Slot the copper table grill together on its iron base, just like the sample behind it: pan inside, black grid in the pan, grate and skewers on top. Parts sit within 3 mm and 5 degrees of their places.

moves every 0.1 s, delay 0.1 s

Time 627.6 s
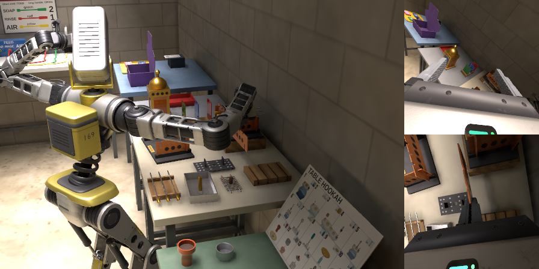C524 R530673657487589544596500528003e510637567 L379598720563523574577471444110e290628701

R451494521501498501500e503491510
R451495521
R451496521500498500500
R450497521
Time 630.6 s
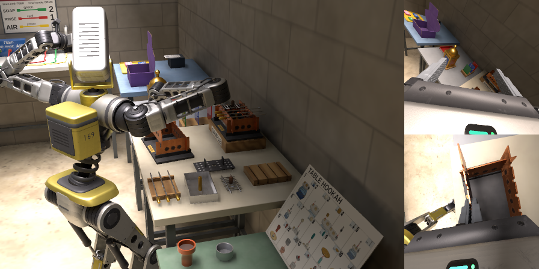C524 R445684693483588544593500536003e512622628 L378598720563523574577471444110e290628701

R500518500
R500519500
R500517500
R500512500
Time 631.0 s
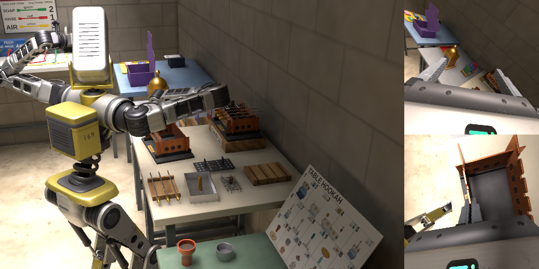C524 R445692693483588543593500536003e513627629 L378598720563523574577471444110e290628701

R500506500
hold
R500500499
hold
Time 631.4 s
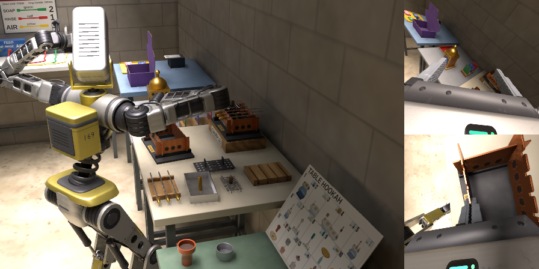C524 R445695693483588544593500536003e513629630 L378598720563523574577471444110e290628701

hold
R500501500500500499523
hold
hold
hold
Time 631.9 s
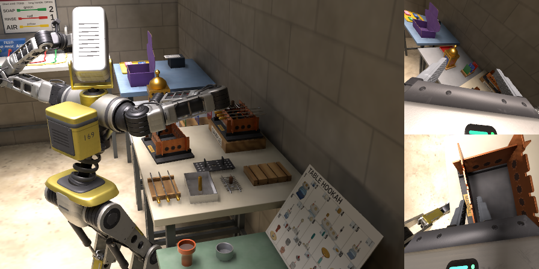C524 R445695693484588544593499536026e513629630 L378598720563523574577471444110e290628701

R500499500
R500497500
R500488500e500489497
R501476499e499482494
R505467498500501500500e500480488
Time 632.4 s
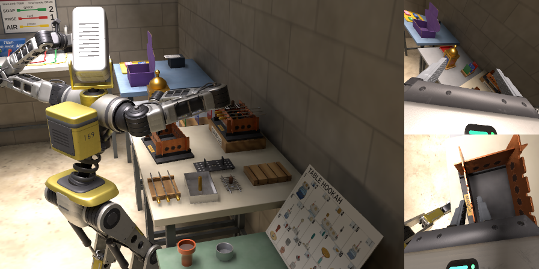C524 R445691693484588544593499536026e513627630 L379598720563523574577471444110e290628701

R512465497499504500500e503481481
R524473494499508500500e505486473
R538486491499513500500
R549496487499516500500
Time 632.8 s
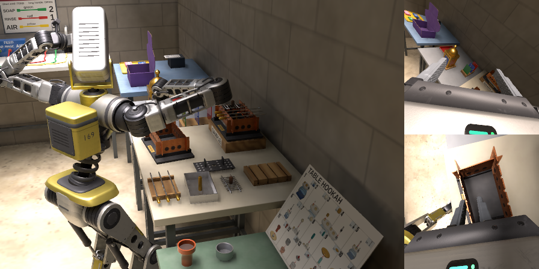C524 R453679691488589545596499528026e514620622 L378598720563523574577471444110e290628701

R554501486499518501500
R555503486499518500508
R555503486499518500500e502509459
R555503485499518500500e499507462
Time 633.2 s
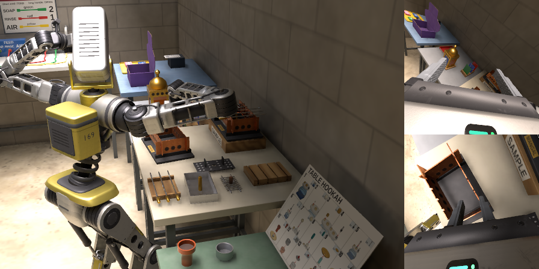C524 R476679685499589545600500502034e518624603 L379598720563523574577471444110e290628701

R555502485499518500500
R555503485499518499500
R555503485498519499500
R555503485498519500500
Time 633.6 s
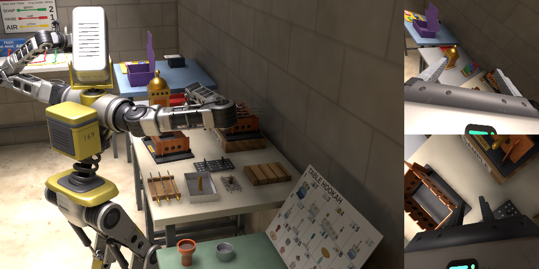C524 R500680678511590543597500475034e517628588 L378598720563523574577471444110e290628701

R554502485499518500500
R550502485499517500500
R543502488499514499500
R530502491499510499500
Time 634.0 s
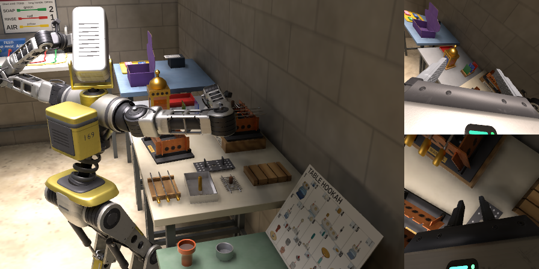C524 R522681672520591537587500451034e516631580 L379598720563523574577471444110e290628701

R516501495500506500500
R506500499
R502500500
hold
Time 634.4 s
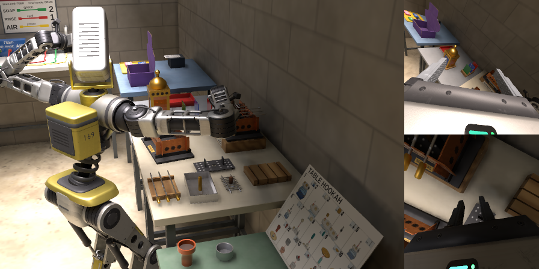C524 R528682670523591535583500444034e515632578 L378598720563523574577471444110e290628701

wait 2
B499500496
B496500486
B491500471
R500499499 B486501456
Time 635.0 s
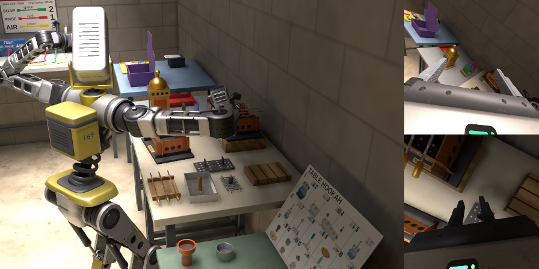C524 R528682669524591535583500444034e514632576 L379598720563523574577471443110e291628702

R500499498 L500500499 B483501443
B481501434
L501500500 B479501429
R500500499 B478501428
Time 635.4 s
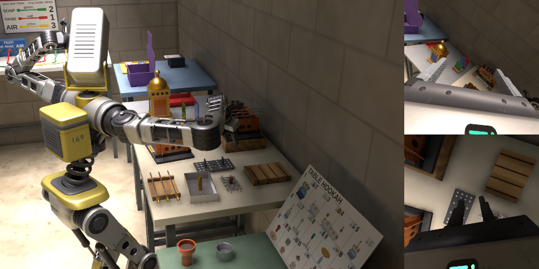C524 R529682644528591531574500433034e500632552 L388598717573523564568471433110e300628712

B479501431
R500500500 B482501437
B484501446
B488501457
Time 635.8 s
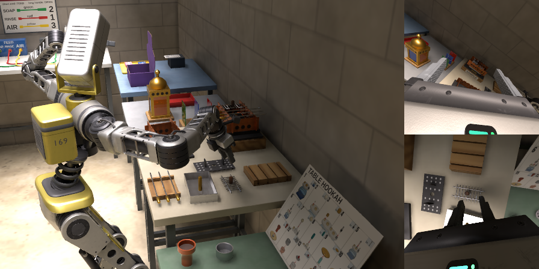C524 R523681604535591524557500418034e476633525 L403598708586523546551471419110e313628723

R500500501 B492501472
B496500488
R501501502499500500500 L500500501 B491500507
L499500500 B477499525
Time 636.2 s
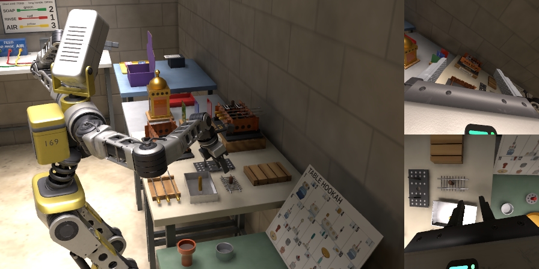C524 R518682590537591521549500413034e464633515 L408598704590523538543471415110e320628727

R498499501 B461499540
L495499499 B452498549
B451498549
R501500501 B459498542
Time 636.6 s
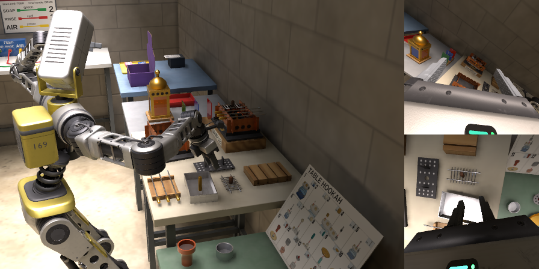C524 R507682599535591524558499418034e462632518 L385598700585523547552471419110e296628714

B473499527
R502501500 B490500511
R502502499 L504501501
hold
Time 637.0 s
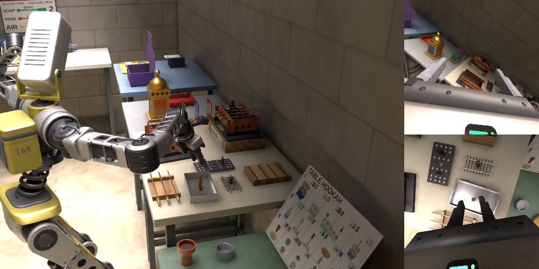C524 R496681604533591527565499424034e459632520 L366598694581523554559471424110e276628701

L500500500
hold
hold
hold
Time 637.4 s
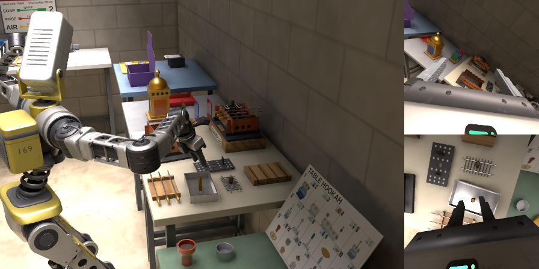C524 R497682604533591527564499423034e459632520 L367598695581523554558471424110e277628701

hold
R500501500
R501504501
R501509502
R502514504501500500500
R501515503
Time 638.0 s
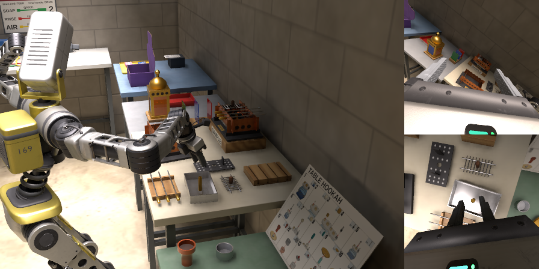C524 R497684605533591527564499424034e459633521 L367598695581523554559471424110e277628701

R501513501
R500509501500499500500
R500506500
R500503500
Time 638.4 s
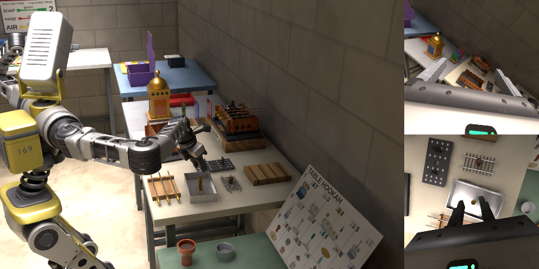C524 R498689605532591528565500424034e460634521 L367598695581523554559471424110e277628701

R500502500
hold
hold
hold
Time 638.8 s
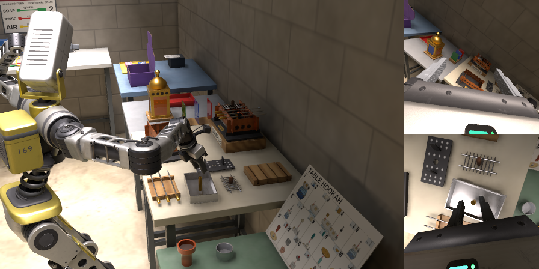C524 R498690605532591528565500424034e460634521 L367598695581523554559471424110e277628701

R500503500
R500508500
R500517500
R500524499
R500523499
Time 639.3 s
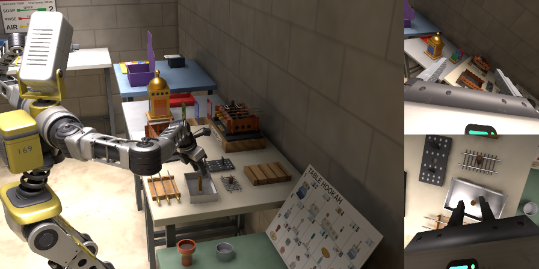C524 R498694606532591528565500424034e460635522 L367598695581523554559471424110e277628701

R500518500
R500511500
R500505500
hold
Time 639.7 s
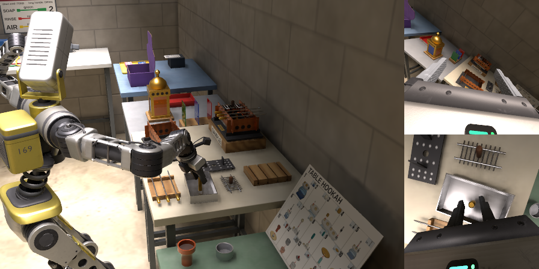C524 R498702605532591528565500424034e461637522 L367598695581523554559471424110e277628701

hold
R500500500500500500466
hold
hold
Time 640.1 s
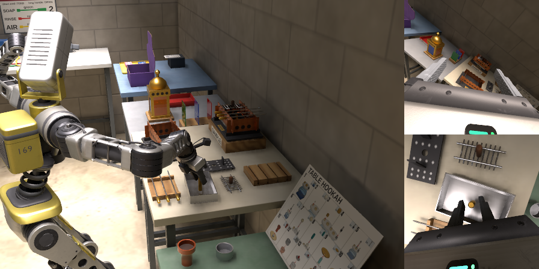C524 R498702605532591528565500424033e461637522 L367598695581523554559471424110e277628701

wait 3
R501498500
R500494500
R500483502
R498472506
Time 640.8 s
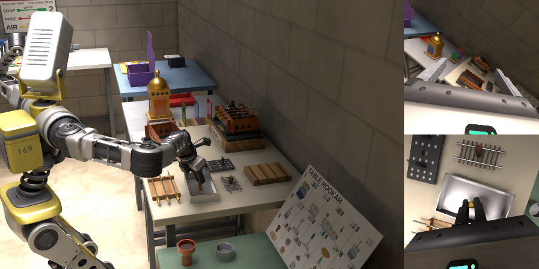C524 R498702605532591527565500424013e461637522 L367598695581523554559471424110e277628701

R494465515e504489507
R489466525501499499500e508485516
R485470535500497499500e513484527
R482475541500497500500e515485535
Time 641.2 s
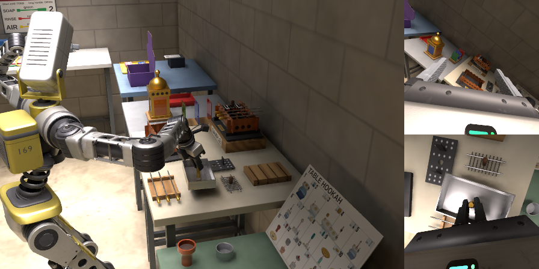C524 R495689611532590528565500424013e462633526 L367598695581523554559471424110e277628701

R481478545500497500500e514483539
R481480545501497500500
R481481545501497500500
R481483546500497500500
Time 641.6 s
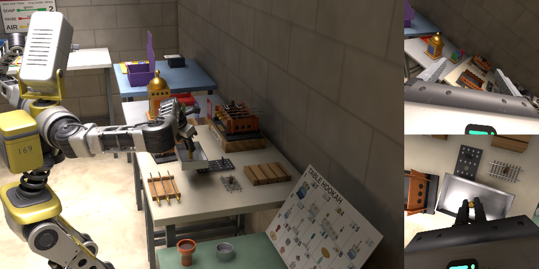C524 R487679630531591529569500427013e468626542 L367598695581523554559471424110e277628701

R480485547500497500500
R480486547501497499500
R480489547501497499500e497488547
R480491548500497500500
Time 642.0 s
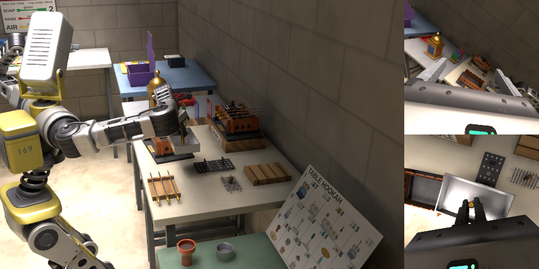C524 R479673650530590531572500430013e470621561 L367598695581523554559471424110e277628701

R479492548500497500500
R479494548501497500500
R480497548501497500500
R480499548500497500500
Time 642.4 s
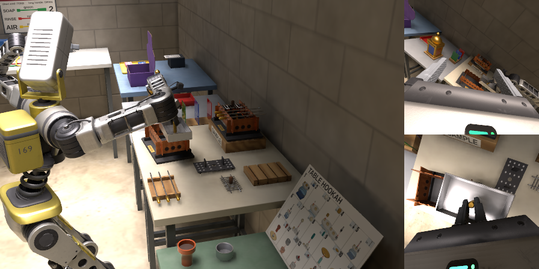C524 R470670671528590532575500433013e467618582 L367598695581523554559471424110e277628701

R480501546500497499500
R482504543501497499500
R487507533
R492509521501499500500
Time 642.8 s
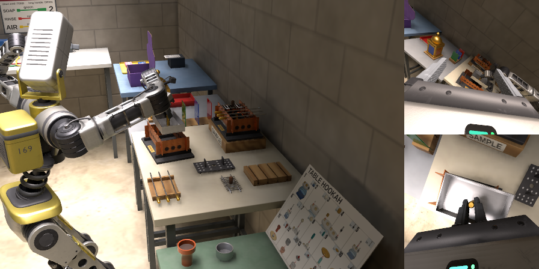C524 R462671691527591533577500437013e458620601 L367598695581523554559471424110e277628701

R497509509
R499507503
R500504500
hold
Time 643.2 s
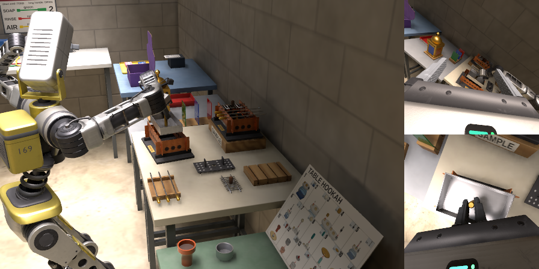C524 R459675697527590534578500437013e456623607 L367598695581523554559471424110e277628701

hold
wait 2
R500500499
R500504499499499500500
R500512499
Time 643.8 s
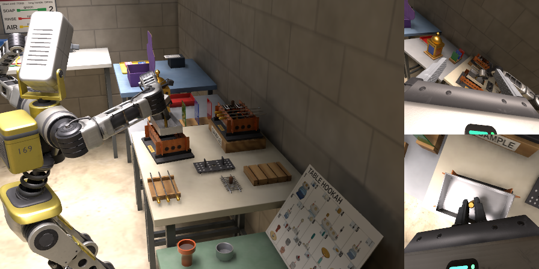C524 R459676697527590534578500437013e456623607 L367598695581523554559471424110e277628701

R500521499499500499500
R500527499
R499530500
R499530500
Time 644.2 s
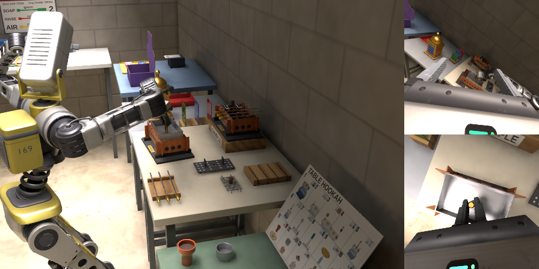C524 R459684696527591532578499438013e456627607 L367598695581523554559471424110e277628701

R500529499e500512503
R500523500e500510501
R500516500e500507500
R499511500e500505501
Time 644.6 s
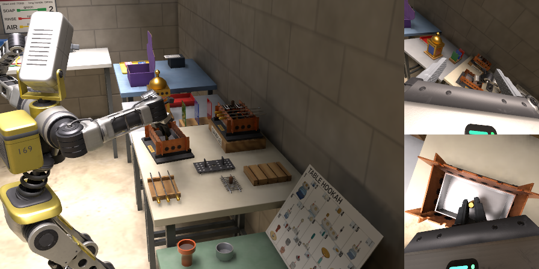C524 R460696696528591532578498438013e456633609 L367598695581523554559471424110e277628701

R500510499e502505499
Re503503497
hold
hold
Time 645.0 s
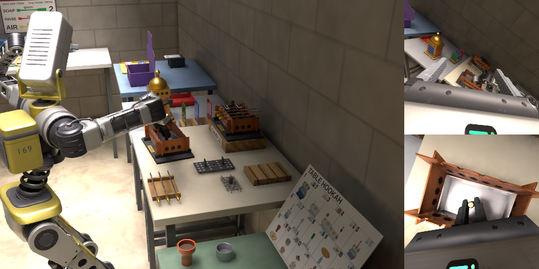C524 R459697696529590532578496438014e455633609 L367598695581523554558471424110e277628701

R500502499500500501500
R500496499500500500500
R500490500
R500484500
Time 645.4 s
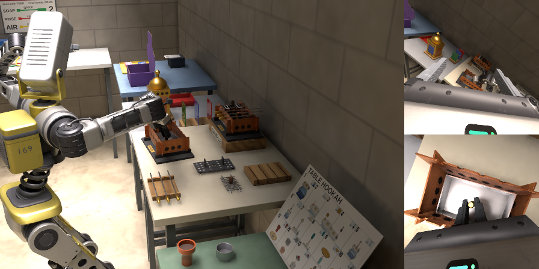C524 R459697696530590531578495438014e455632609 L367598695581523554559471424110e277628701

R500480500
R499479500
R500479500
R500478500
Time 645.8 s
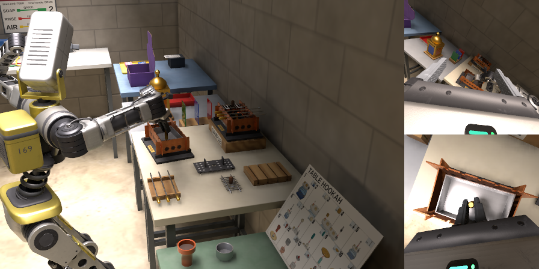C524 R459690696529590532578497438013e456629609 L367598695581523554559471424110e277628701

R500479500
R500479500
R500480500
R500482500
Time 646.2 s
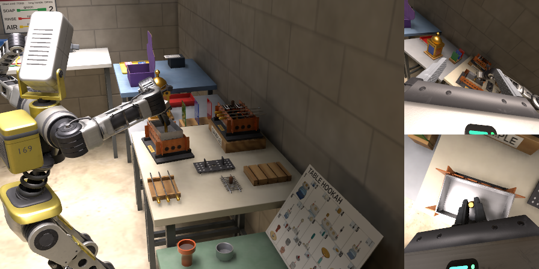C524 R459681696529590532578497438013e455625608 L367598695581523554559471424110e277628701

R499486500
R499489500
R500493500
R500496500
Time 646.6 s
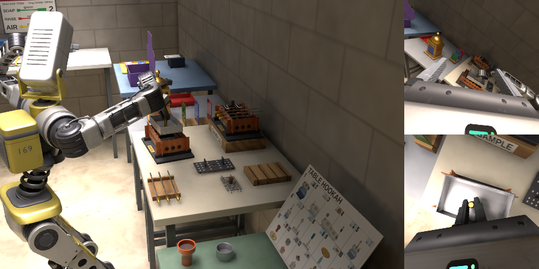C524 R459675696529590532578497438013e455622608 L367598695581523554559471424110e277628701

hold
hold
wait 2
R500500500501501500500
R500500500503502500500
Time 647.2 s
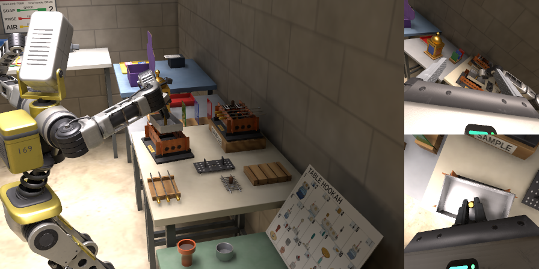C524 R459674696529590532578497438013e454622608 L367598695581523554559471424110e277628701

R500501500504502501500
R500501499503501501500
hold
R500499500
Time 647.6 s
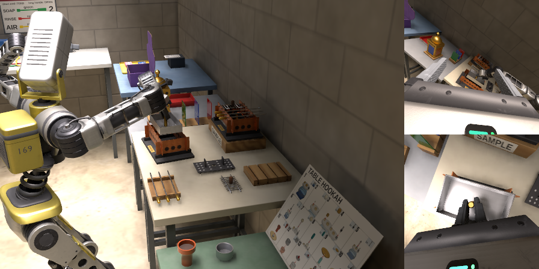C524 R459675696529589535577500436013e456622606 L367598695581523554559471424110e277628701

hold
hold
hold
R500501500
R500504500
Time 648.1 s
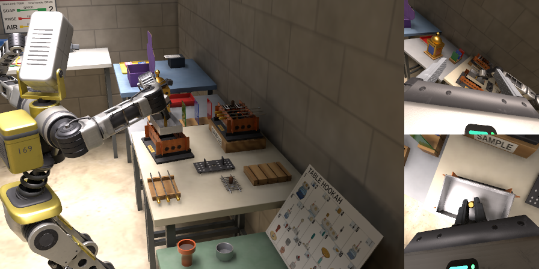C524 R459675697529589535577500436013e456622606 L367598695581523554559471424110e277628701

R500512499
R499520499
R500527500
R500530500
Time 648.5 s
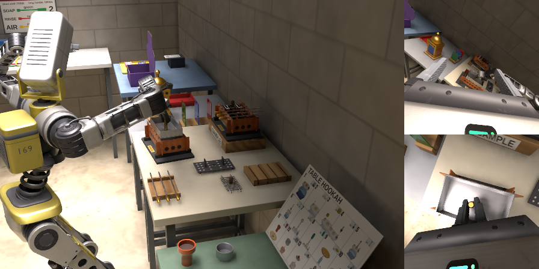C524 R459680696529589535577500436013e456625606 L367598695581523554559471424110e277628701

R500531500
R499529500
R499524500
R500517499
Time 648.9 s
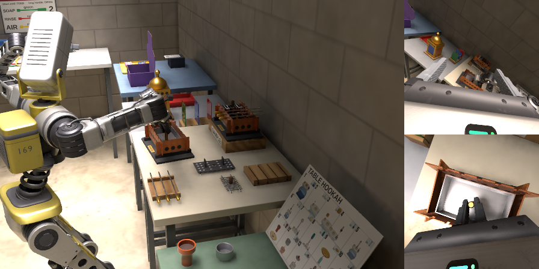C524 R459694697529589535577500436013e457632607 L367598695581523554559471424110e277628701

R500509499
R500503499
R500500500
hold
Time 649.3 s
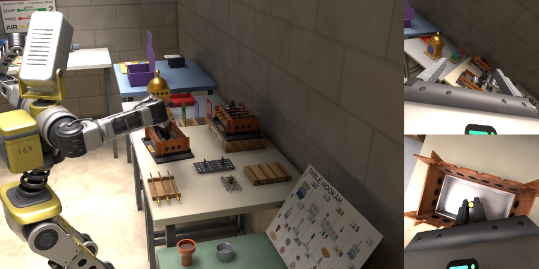C524 R459699696529589536577500436013e457634608 L367598695581523554559471424110e277628701

hold
R500500500500500500521
hold
hold
hold
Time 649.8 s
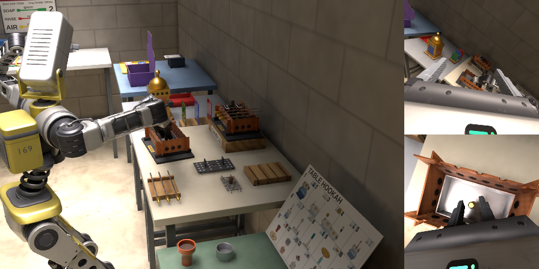C524 R459699697529589536577501436034e457634608 L367598695581523554559471424110e277628701

R500499500
R500497500
R500490499
R501479497499499500500
R504471489499496500500
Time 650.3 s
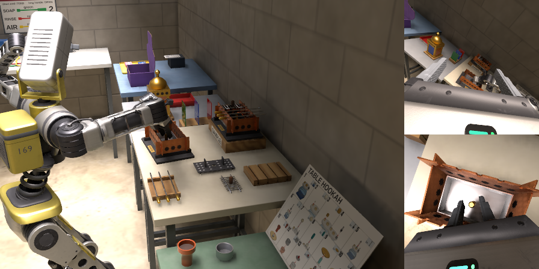C524 R459696696529589536577500436034e457633607 L367598695581523554559471424110e277628701

R507470478500492500500
R512476467500488500500
R517482460499485500500e522489451
R521487457499483500540e520493448
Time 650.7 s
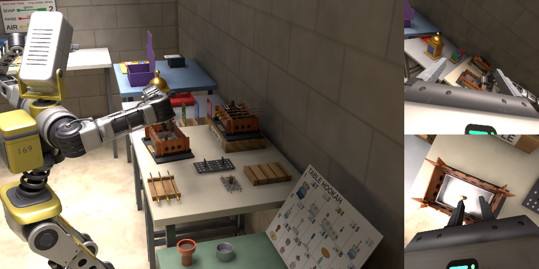C524 R463684686524589539585500447034e463627597 L367598695581523554558471424110e277628701

R524491457499481500540e516498449
R527495461499481500540
R531499464499481500520
R534502468499481501500
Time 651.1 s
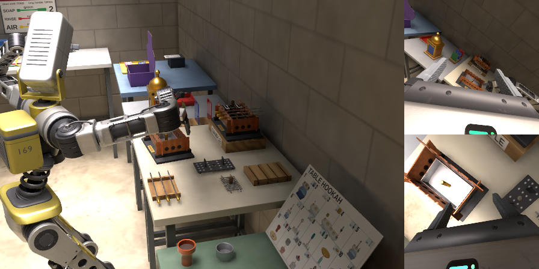C524 R473681670515589543595499469092e470626575 L367598695581523554558471424110e277628701

R538505471499482500500
R541508475499482500500
R544512479499481500500
R545515483499482500500
